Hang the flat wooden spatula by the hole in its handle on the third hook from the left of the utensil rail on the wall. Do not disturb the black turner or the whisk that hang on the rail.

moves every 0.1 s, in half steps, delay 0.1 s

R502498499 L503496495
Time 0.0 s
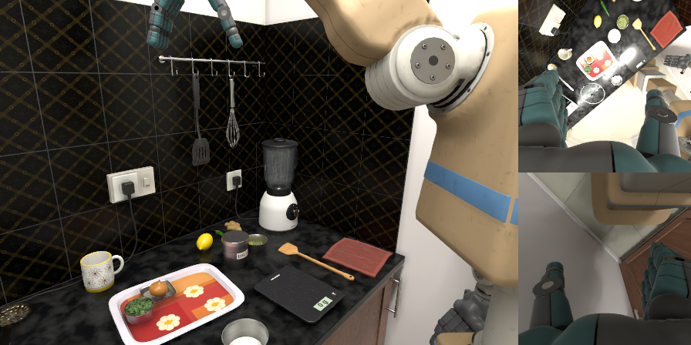C516 R657693441500600500400500499156t500404681i543593684m514593684r486593684l457593684e662586369 L461476459499600501600501501156t500597680i543407683m514407683r486407683l457407683e498432388

R502504499 L505502495
R500518498e499518506 L505518495e500520508
R500532498e497536503 L503534497e502538509
R500540498e498544501 L503540497e502546511
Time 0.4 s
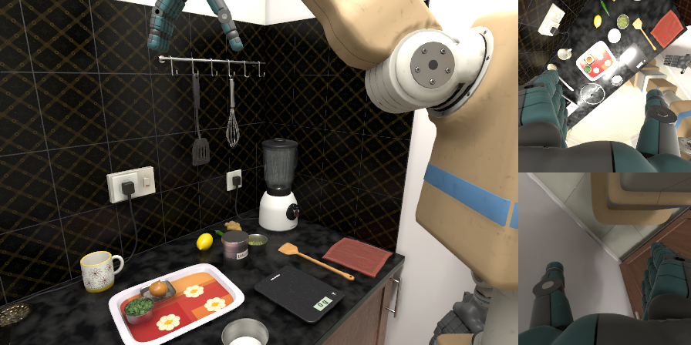C516 R657697441500600499400500499156t500404681i543593684m514593684r486593684l457593684e662590370 L461481459500600501600500501156t500597680i543407683m514407683r486407683l457407683e498437387

R500534500e498542501 L503534495e503542511
R502522499e498530500 L505522495e504530509
hold
hold
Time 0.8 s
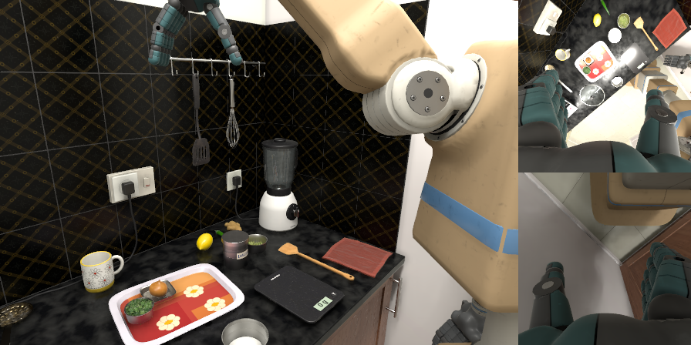C516 R657703441500600500400500499156t500404681i543593684m514593684r486593684l457593684e662596369 L461486460500600501600500501156t500597680i543407683m514407683r486407683l457407683e498443388

hold
hold
hold
hold
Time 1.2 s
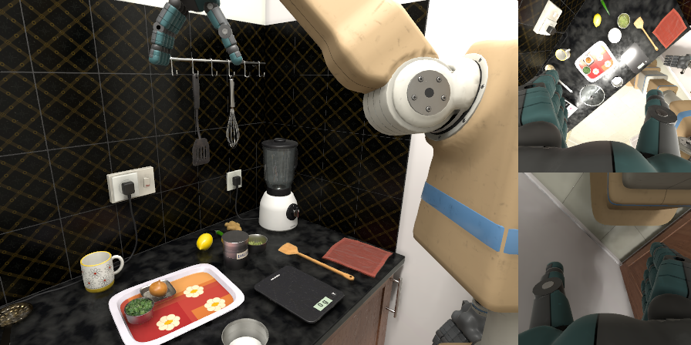C516 R657703441500600500400500499156t500404681i543593684m514593684r486593684l457593684e662596369 L461486460500600501600500501156t500597680i543407683m514407683r486407683l457407683e498442388

L505502497502500499500
L508510502503498495500
R500498498 L510520509506494491500
L515528516509492488500
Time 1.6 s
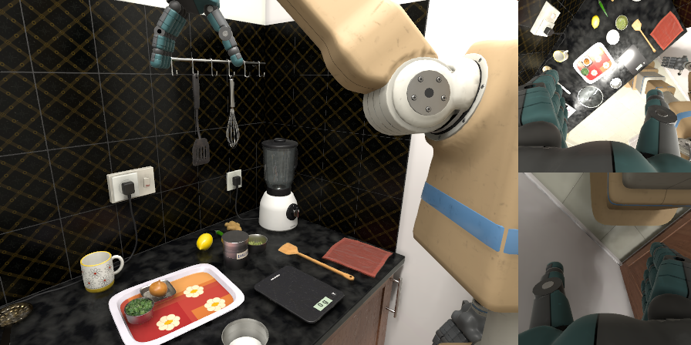C516 R658703441500600500400500499156t500404681i543593684m514593684r486593684l457593684e662596369 L462489461503600503600497503156t500597680i543407683m514407683r486407683l457407683e496444387

L520538521512490482500
L526546527513486479500
L533550533515484473500
L543554537516480467500
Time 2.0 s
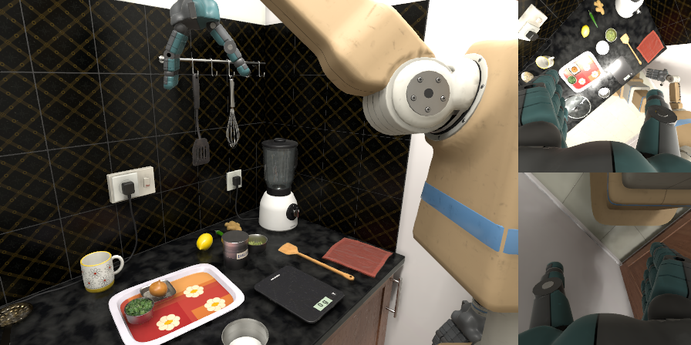C516 R657703441500600500400500499156t500404681i543593684m514593684r486593684l457593684e662596369 L467500468519597513597480511156t500597680i543407683m514407683r486407683l457407683e491449386

L552556541518476461500
L561554544517472455500
L565548547516470450500
L558544549517468448500
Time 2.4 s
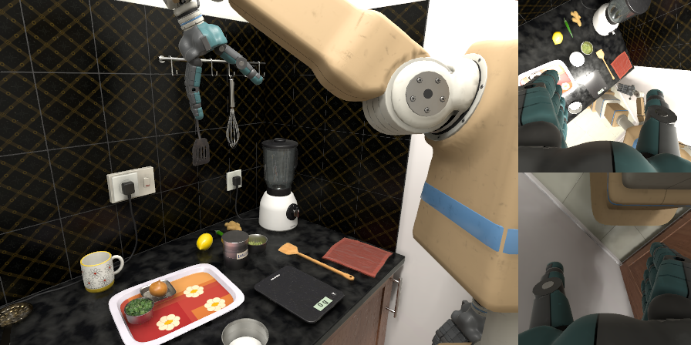C516 R657703441500600500400500499156t500404681i543593684m514593684r486593684l457593684e662596369 L479512479544584530582448525156t500597680i543407683m514407683r486407683l457407683e482459382

L544544550518468453500
L529544550521468458500
L523544551521468458500
L521542550519466457500
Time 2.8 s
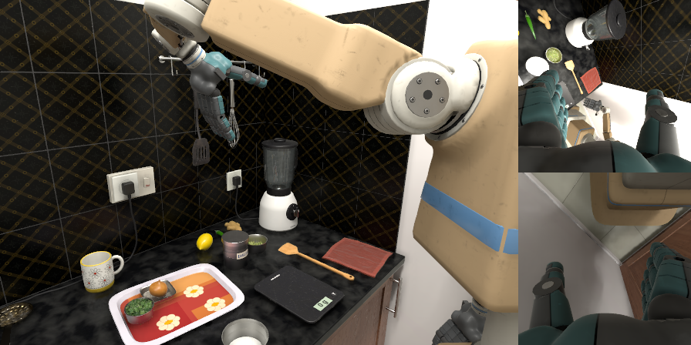C516 R657703441500600500400500499156t500404681i543593684m514593684r486593684l457593684e662596369 L487522492560561552552421532156t500597680i543407683m514407683r486407683l457407683e472477379

L521538548515464454500
L521534548514462452500
L518532545510460449500
L517532541509460447500
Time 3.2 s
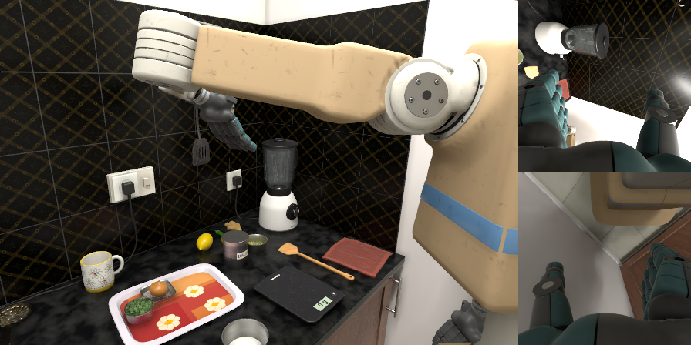C516 R657703441500600500400500499156t500404681i543593684m514593684r486593684l457593684e662596369 L490530505560532573511406533156t500597680i543407683m514407683r486407683l457407683e467497375

L514532536505460444500
L512534534501460443500
L511536529500460442500
L513538524496462441500
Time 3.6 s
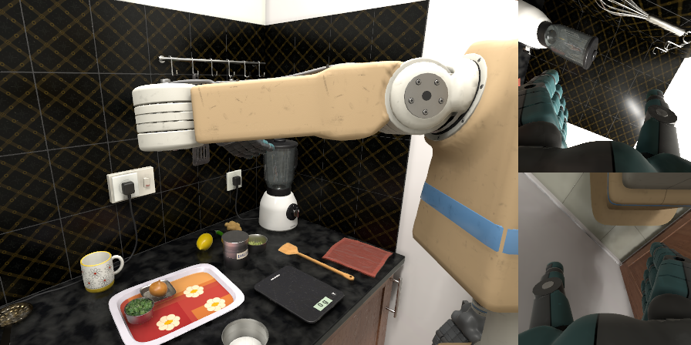C516 R657703441500600500400500499156t500404681i543593684m514593684r486593684l457593684e662596369 L492538514545507589461412527156t500597680i543407683m514407683r486407683l457407683e467521372

L514542518493464443500
L516546512489466442500
L513556505487466443500
L509572496483466444500
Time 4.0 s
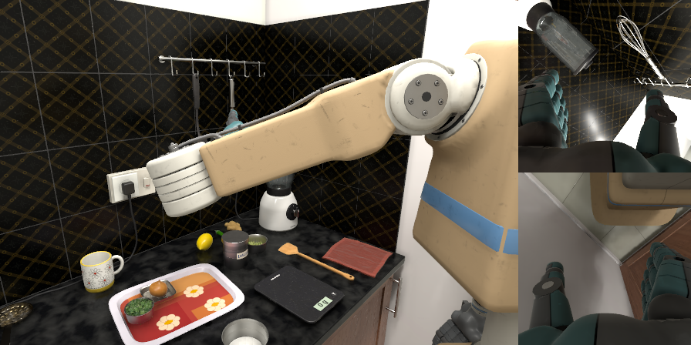C516 R657703441500600500400500499156t500404681i543593684m514593684r486593684l457593684e662596369 L495549519521499598421440517156t500597680i543407683m514407683r486407683l457407683e474545371

L508582485480466448500
L510584476476468453500
L518586469474472455500
L526586467474474455500
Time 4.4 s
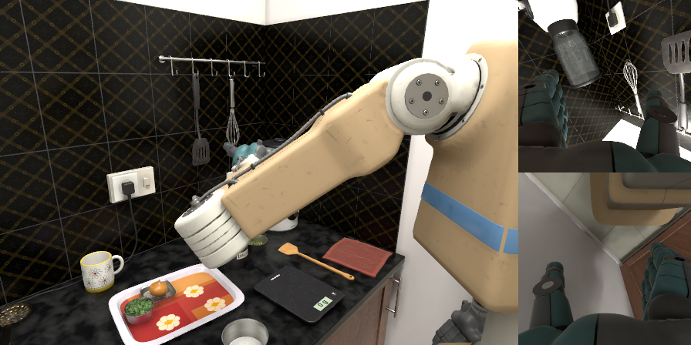C516 R657703441500600500400500499156t500404681i543593684m514593684r486593684l457593684e662596369 L496569516498512599403476501156t500597680i543407683m514407683r486407683l457407683e485563367

L532580469475478459500
L537572468476480463500
L539566466476482463500
L541556467479486468500
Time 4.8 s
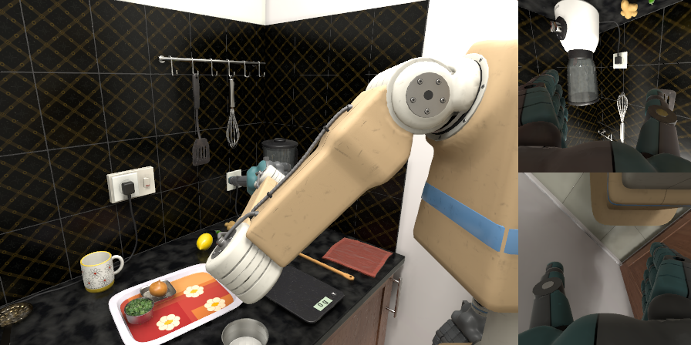C516 R657703441500600500400500499156t500404681i543593684m514593684r486593684l457593684e662596369 L503586509488531594401505486156t500597680i543407683m514407683r486407683l457407683e497575365

L543550467480488471500
L540540471481490475500
L535532474484492480500
L530526476488494483500
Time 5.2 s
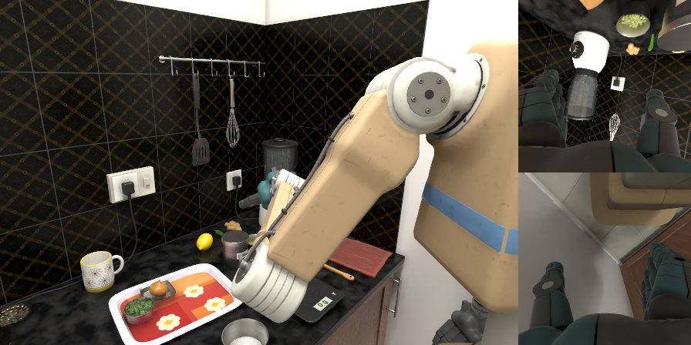C516 R657703441500600500400500499156t500404681i543593684m514593684r486593684l457593684e662596369 L512597502488545588405521476156t500597680i543407683m514407683r486407683l457407683e506582363

L527520480489496485500
L520514486492496490500
L513506491495498495500
L507500496497500497500
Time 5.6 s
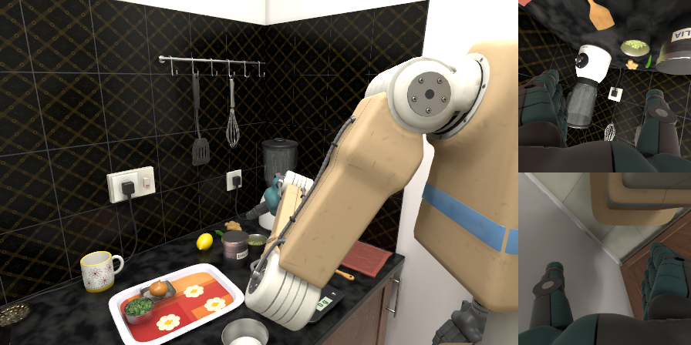C516 R657703441500600500400500499156t500404681i543593684m514593684r486593684l457593684e662596369 L516601499489551585408527472156t500597680i543407683m514407683r486407683l457407683e510584363

hold
L500496498
hold
hold
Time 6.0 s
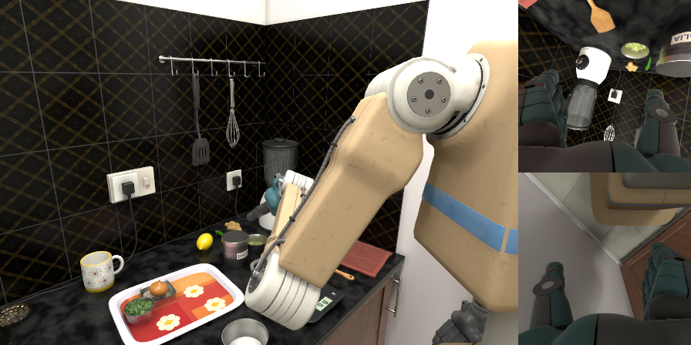C516 R657703441500600500400500499156t500404681i543593684m514593684r486593684l457593684e662596369 L516601499490552585408528472156t500597680i543407683m514407683r486407683l457407683e509584363

hold
hold
L505492497
L505492495
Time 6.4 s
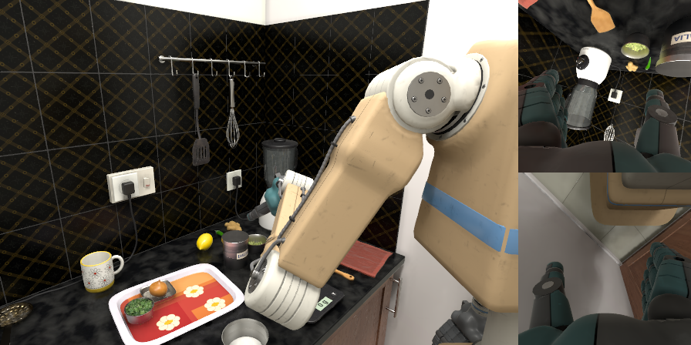C516 R657703441500600500400500499156t500404681i543593684m514593684r486593684l457593684e662596369 L516601499490552585408528472156t500597680i543407683m514407683r486407683l457407683e509584363

hold
hold
L504500501499498498500t500499500i500501500m500501500r500501500l500501500
L505506505495496497500t500493500i500507500m500507500r500507500l500507500
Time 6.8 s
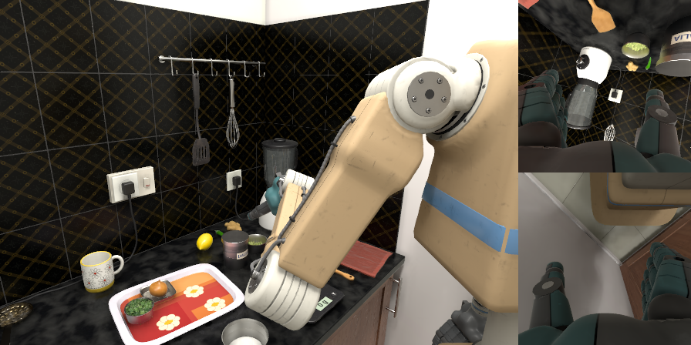C516 R657703441500600500400500499156t500404681i543593684m514593684r486593684l457593684e662596369 L516601499490553584408528471156t500596680i543407683m514407683r486407683l457407683e510584363

L508512508491496496500t500488500i500512500m500512500r500512500l500512500
L510516511489494493500t500488500i500512500m500512500r500512500l500512500
L510520511487494493500t500490500i500511500m500511500r500511500l500511500
L510520511487494493500t500490499i500511500m500511500r500511500l500511500
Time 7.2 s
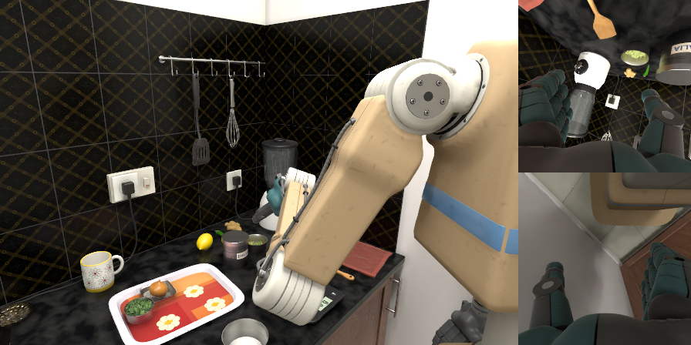C516 R657703441500600500400500499156t500404681i543593684m514593684r486593684l457593684e662596369 L518605502489559580411530465138t500584681i543420684m514420684r486420684l457420684e513587369

L510518511487494493500t500490500i500511500m500511500r500511500l500511500
L510518511485496492500t500490500i500511500m500511500r500511500l500511500
L512518511485496492500t500490500i500511500m500511500r500511500l500511500
L512520509487496495500t500490500i500511500m500511500r500511500l500511500
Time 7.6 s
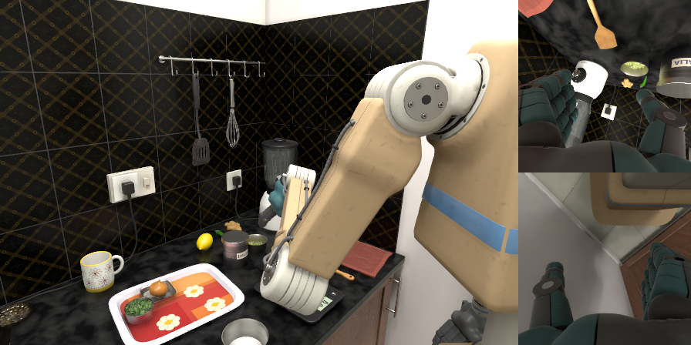C516 R657703441500600500400500499156t500404681i543593684m514593684r486593684l457593684e662596369 L520611504490568573414531459115t500574681i543433684m514433684r486433684l457433684e516588377

L512518509487496495500t500490500i500511500m500511500r500511500l500511500
L512516509485496492500t500490500i500511500m500511500r500511500l500511500
L512518509485496492500t500490500i500511500m500511500r500511500l500511500
L510518509487496495500t500490500i500511500m500511500r500511500l500511500
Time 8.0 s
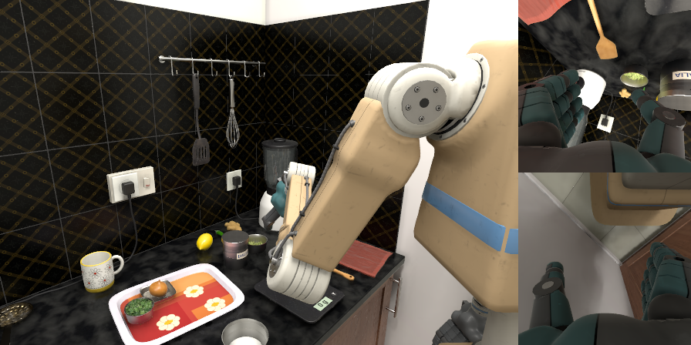C516 R657703441500600500400500499156t500404681i543593684m514593684r486593684l457593684e662596369 L522616507491576565417530453092t500564681i543446684m514446684r486446684l457446684e519588384

L512516509487496495500t500490500i500512500m500512500r500512500l500512500
L513516507485496494500t500490500i500512500m500512500r500512500l500512500
L513514507485498494500t500490500i500505500m500505500r500505500l500505500
L513514507484498496500t500489500i500506500m500506500r500506500l500506500
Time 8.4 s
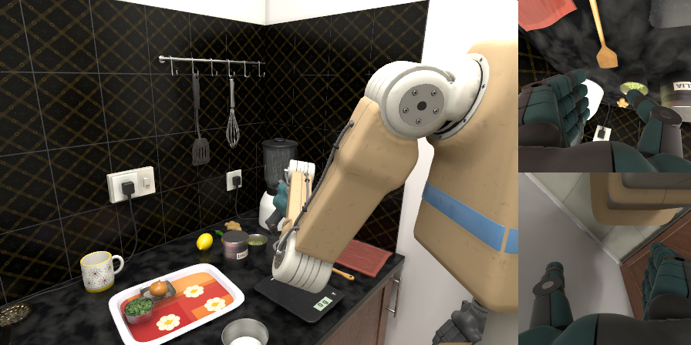C516 R657703441500600500400500499156t500404681i543593684m514593684r486593684l457593684e661596369 L524620509493583556420528448070t500554681i543459684m514459684r486459684l457459684e522588392

L513512505484498496500t500489499
L513512505486496497500t500493499i500501499m500501499r500501499l500501499
L511512505486496497500t500494499i500504499m500504499r500504499l500504499
L511512505484498496500t500498500i500502500m500502500r500502500l500502500
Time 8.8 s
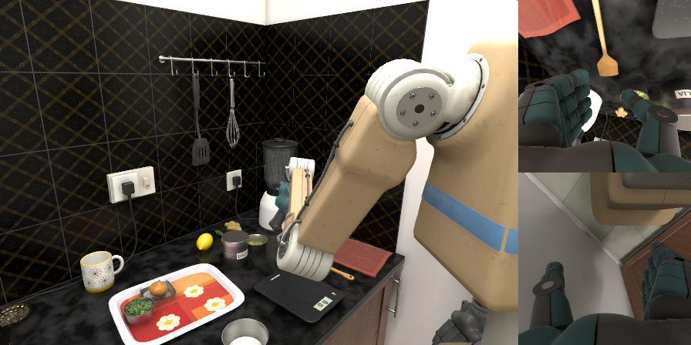C516 R657703441500600500400500499156t500404681i543593684m514593684r486593684l457593684e661596369 L527624510494589546422524443058t500545680i543461683m514461683r486461683l457461683e525587400

L511508505485498494500i500501500m500501500r500501500l500501500
L511508505484498496500t500490499i500503500m500503500r500503500l500503500
L512508503486498497500t500498500i500499500m500499500r500499500l500499500
L512508503486498497500t500497500i500501500m500501500r500501500l500501500
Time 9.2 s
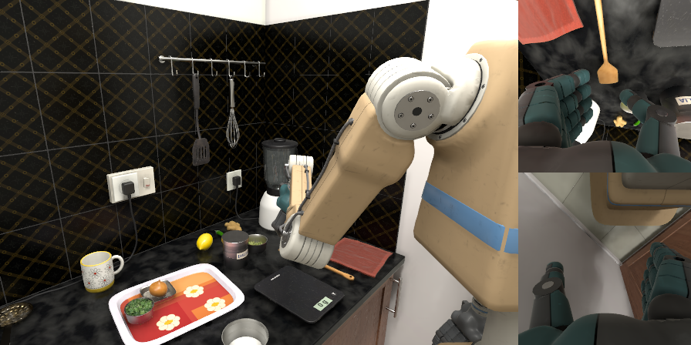C516 R657703441500600500400500499156t500404681i543593684m514593684r486593684l457593684e661596369 L529627512496594535423520439051t500541680i543464683m514464683r486464683l457464683e526585407

L510506502484496496500i500499500m500499500r500499500l500499500
L510506502484496498500
L510504502486498499500
L508504502486498497500
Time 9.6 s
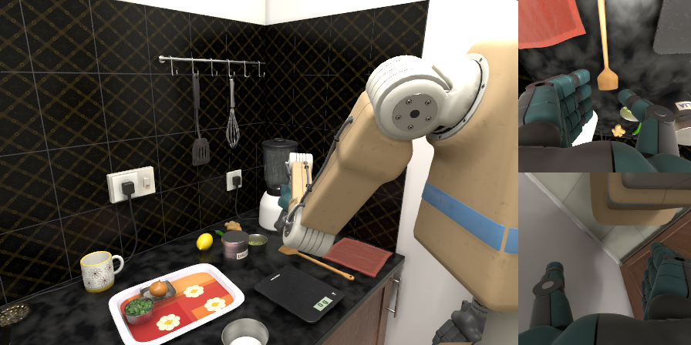C516 R657703441500600500400500499156t500404681i543593684m514593684r486593684l457593684e661596369 L531630513497597524425514435052t500541680i543463683m514463683r486463683l457463683e528582415

L505502503484496496500
L505502503484496498500
L507500504486498499500
L508500502486498499500
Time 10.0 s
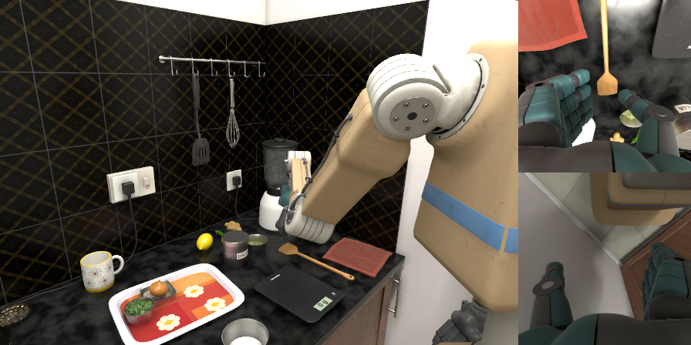C516 R657703441500600500400500499156t500404681i543593684m514593684r486593684l457593684e661596369 L532631514499599512427508432052t500541680i543463683m514463683r486463683l457463683e530577423

L506500501484496498500
L504498501486496499500
L502496500490496500500
L502496499492498500500
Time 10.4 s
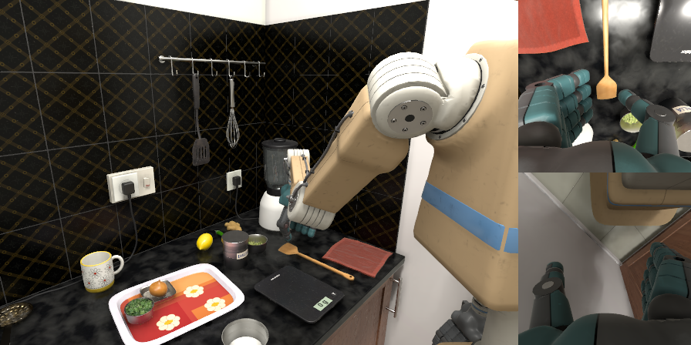C516 R657703441500600500400500499156t500404681i543593684m514593684r486593684l457593684e661596369 L532632514500600502429501430052t500541680i543463683m514463683r486463683l457463683e532573429

hold
L502496499500500500500
hold
hold
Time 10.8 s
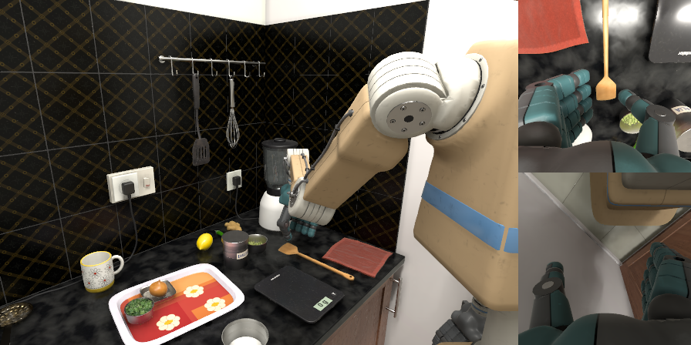C516 R657703441500600500400500499156t500404681i543593684m514593684r486593684l457593684e661596369 L532632514500600500429500430052t500541680i543463683m514463683r486463683l457463683e532572431

L491516502
L482538508500500502500
L472556514
L472560516500500502500
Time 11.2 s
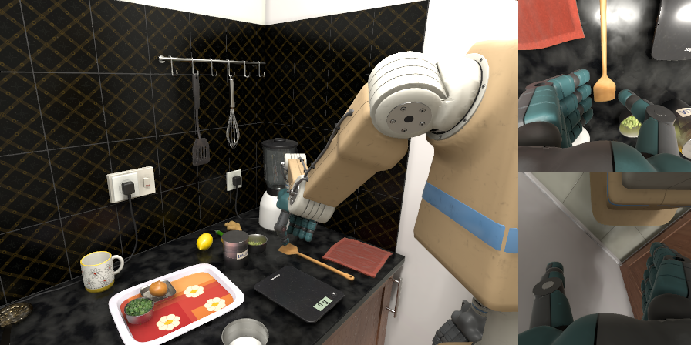C516 R657703441500600500400500499156t500404681i543593684m514593684r486593684l457593684e661596369 L529640516500600499429499430052t500541680i543463683m514463683r486463683l457463683e532569434

L477548509
L489530503
L496520499
L499522494
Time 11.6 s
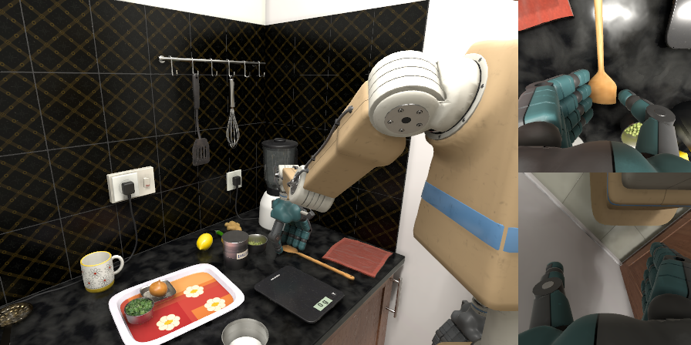C516 R657703441500600500400500499156t500404681i543593684m514593684r486593684l457593684e661596369 L525647519499600500429499430051t500541680i543464683m514464683r486464683l457464683e533566437

L499522494
hold
hold
Li500498501m500498501r500498501l500498501
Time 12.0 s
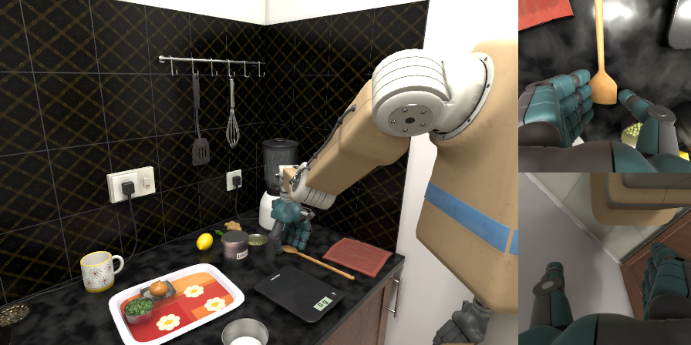C516 R658703441500600500400500499156t500404681i543593684m514593684r486593684l457593684e662596369 L525647519499600500429499430051t500541680i543464683m514464683r486464683l457464683e534565438

L500520492
L500510492
L498502491t500497501i500501501m500501501r500501501l500501501
L499500494t500495500i500504500m500504500r500504500l500504500
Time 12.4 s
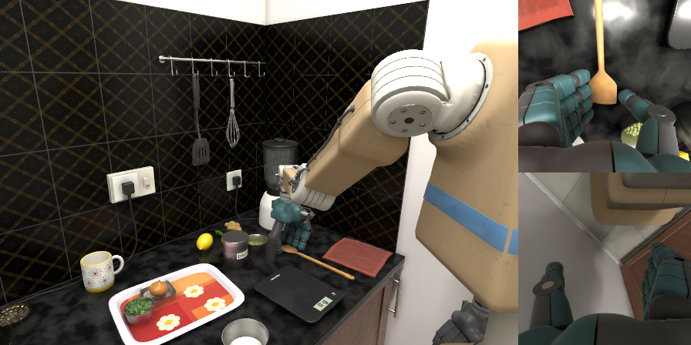C516 R658703441500600499400500499156t500404681i543593684m514593684r486593684l457593684e662596369 L525647519499600500429499430051t500540680i543464683m514464683r486464683l457464683e533566437

L499500494498498501500i500505500m500505500r500505500l500505500
Lt500495500i500505500m500505500r500505500l500505500
Lt500495500i500505500m500505500r500505500l500505500
Lt500495500i500505500m500505500r500505500l500505500
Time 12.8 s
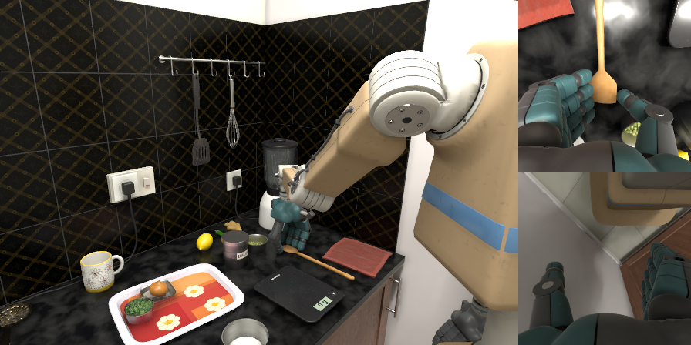C516 R657703441500600499400500499156t500404681i543593684m514593684r486593684l457593684e661596369 L525647519499600499429499430042t500536680i543468684m514468684r486468684l457468684e533566437

Lt500499500i500505500m500505500r500505500l500505500
Li500506500m500500499r500501500l500506500
Lm500499500
Lt500499500i500506500l500506500
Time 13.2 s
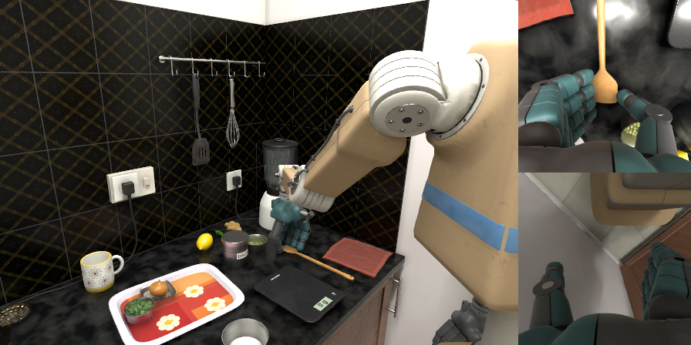C516 R657703441500600500400500499156t500404681i543593684m514593684r486593684l457593684e661596369 L525647519499600500429499429041t500537681i543470684m514470684r486470684l457470684e533566437

hold
hold
Li500507499l500507499
Lr500499499
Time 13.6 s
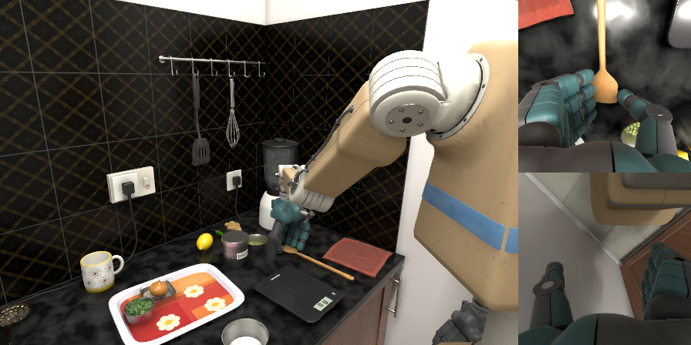C516 R657703441500600500400500499156t500404681i543593684m514593684r486593684l457593684e661596369 L525647519499600500429499429041t500537681i543471684m514471684r486471684l457471684e533566437

hold
Lt500494498i500503499m500503499r500503499l500503499
Lt500485496i500507498m500507498r500507498l500507498
Lt500477493i500510497m500510497r500510497l500510497
